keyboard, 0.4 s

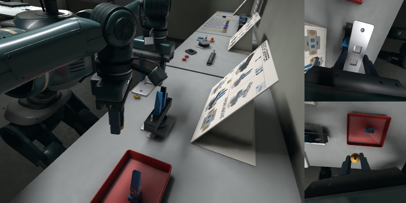R -59 274 331, 0 100 0, -8 0 -100, 27. L 16 258 530, 0 100 0, -93 0 37, 47. Base. Camera 428, 4 54 84, 100 -7 0

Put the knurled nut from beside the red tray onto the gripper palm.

R> x27 L> d32 f9 s12 x10
